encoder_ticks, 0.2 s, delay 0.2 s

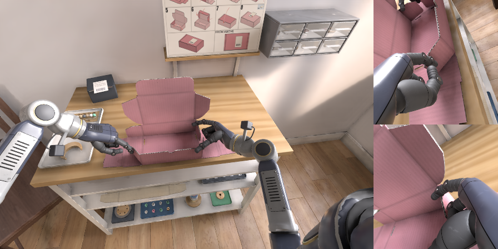R joints 72 11 -57 98 70 -58 20, 517 -156 834, 24 92 -30, 96 -26 -6, 81, tips 22 -29 115, 27 93 125, 5 40 64, -10 38 58, -22 37 54. L joints 41 62 -66 78 86 -83 -54, 516 141 822, -1 0 -100, -14 99 0, 0, tips 33 -78 94, 30 -109 122, 5 -40 64, -10 -37 59, -22 -37 54. Torso joints 473. Base. Head -14 46. Camera 108 -19 1335, 67 -17 -72, -24 -97 0
2872,2173,1394,3166,2847,1389,2279,81,22,-29,115,27,93,125,5,40,64,-10,38,58,-22,37,54,2514,2749,1301,2930,3027,1101,1437,0,33,-78,94,30,-109,122,5,-40,64,-10,-37,59,-22,-37,54,473,0,0,2048,1889,2571

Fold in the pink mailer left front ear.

2869,2169,1392,3149,2848,1397,2261,64,4,-20,118,22,91,125,5,40,63,-10,38,58,-22,37,54,2436,2755,1292,2932,3002,1147,1511,0,34,-78,95,28,-110,121,5,-40,64,-10,-37,59,-22,-37,55,472,0,0,2048,1889,2571
